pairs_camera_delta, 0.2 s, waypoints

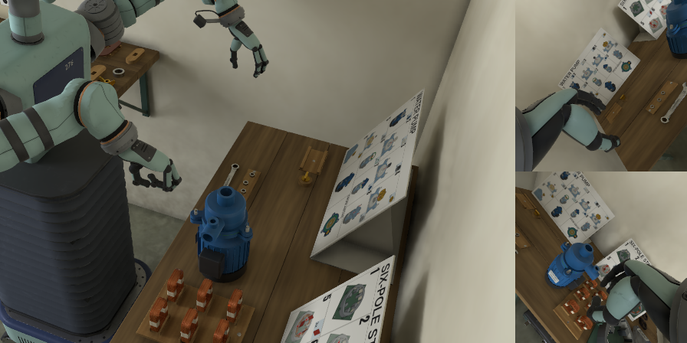R -187 33 950, -8 74 66, 98 19 -9, 11, tips 14 23 91, 14 56 91, 6 36 62. L -28 -257 1290, -7 74 67, -89 -36 30, 49, tips 13 -9 104, 20 -70 105, 6 -70 105. Base. Camera 938, 8 -74 -67

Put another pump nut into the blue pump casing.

R: position x=+0 y=+0 z=+0 grip=+1 thumb thumb_x=-1 thumb_y=+0 thumb_z=+0 index index_x=+0 index_y=+1 index_z=+0 middle middle_x=+0 middle_y=+0 middle_z=+0 | L: position x=+0 y=+0 z=+0 grip=+5 thumb thumb_x=+0 thumb_y=+12 thumb_z=+1 index index_x=-5 index_y=-14 index_z=+0 middle middle_x=-2 middle_y=+23 middle_z=-19 | base forward=+0 left=+0 turn_left=+0.0
